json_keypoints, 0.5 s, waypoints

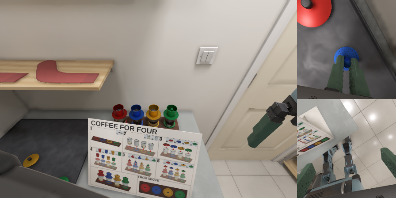R 300 -198 414, 0 0 -100, -14 -99 0, 110. L 193 835 31, -15 8 -99, 50 86 0, 11. Base. Head 15 40. Camera 136 22 619, 74 20 -64, 26 -97 0
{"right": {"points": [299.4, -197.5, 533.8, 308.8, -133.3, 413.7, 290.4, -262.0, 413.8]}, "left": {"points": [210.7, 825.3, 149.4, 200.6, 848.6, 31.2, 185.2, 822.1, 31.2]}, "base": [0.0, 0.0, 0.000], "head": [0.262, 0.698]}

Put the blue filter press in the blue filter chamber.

{"left": {"points": [225.7, 795.8, 173.9, 213.1, 814.9, 55.6, 202.7, 797.8, 55.7]}, "head": [0.259, 0.698]}
